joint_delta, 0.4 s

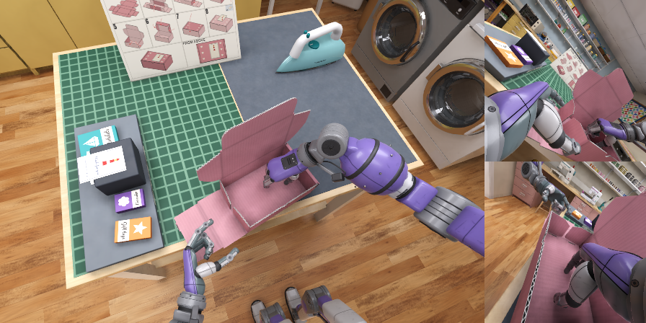R joints 44 17 -44 85 61 -72 -47, 431 10 17, 1 1 -100, 10 99 1, 28, tips 16 17 124, 15 76 125, 6 44 74, -10 40 66. L joints -8 64 -40 103 55 40 75, 325 215 69, 40 -91 -8, -91 -41 2, 54, tips 15 0 124, 15 -94 125, 6 -44 74, -10 -40 66. Torso joints 524. Base. Camera 222 236 719, 40 -19 -90, -32 -95 6

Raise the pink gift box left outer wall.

R497499497493496503498502t502499500i500502500m500500500r500500500 L426466448504510605621501t500500500m500500500r500500501 B500500500
